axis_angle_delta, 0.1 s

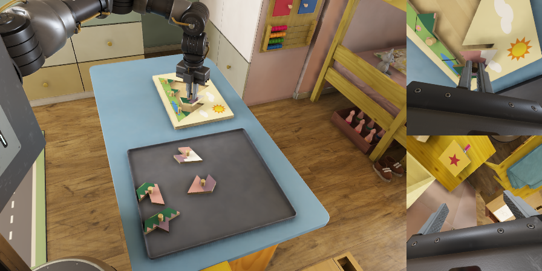R 416 -457 382, 0 0 -100, 0 100 0, 110. L 410 637 72, 0 0 -100, 94 -35 0, 11. Base. Camera 493 -246 731, -2 72 -70, 99 9 6

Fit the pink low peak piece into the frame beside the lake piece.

right position: 0.0 0.0 0.0
left position: 0.0 0.0 -0.2; rotation: 0.04 0.09 0.99 0.2; gripper: 0.0
base: 0.0 0.0 0.0
